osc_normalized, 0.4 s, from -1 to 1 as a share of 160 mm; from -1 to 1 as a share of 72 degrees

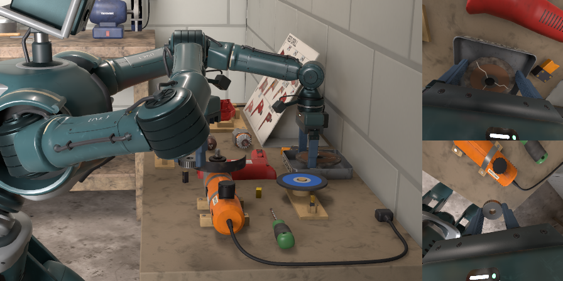R 318 -101 967, 1 0 -100, 82 -57 1, 40. L 606 323 838, -1 0 -100, -7 100 0, 104. Base. Camera 337 -1363 1367, 2 96 -28, 100 -1 1

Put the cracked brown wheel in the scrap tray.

[0.000, 0.000, 0.000, 0.000, 0.000, 0.000, 1.00, -0.001, -0.002, -0.106, -0.002, 0.000, -0.003, -0.71, 0.000, 0.000, 0.000]
